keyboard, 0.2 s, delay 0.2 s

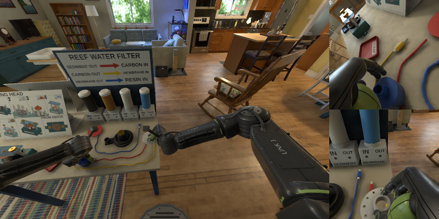R -80 530 363, -58 80 17, 27 -1 96, 16, tips 16 24 124, 15 66 125, 6 45 62, -10 43 56, -22 41 51. L -430 592 255, 0 100 1, 99 0 -13, 80, tips 15 1 124, 23 -94 126, 6 -94 126, -9 -40 66, -21 -39 60. Base. Head 0 42. Camera 623, 0 67 74, 100 0 0

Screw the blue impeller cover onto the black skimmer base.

R> x15 L> x10 thumb 0 -1 0 index 0 1 0 middle 0 2 0
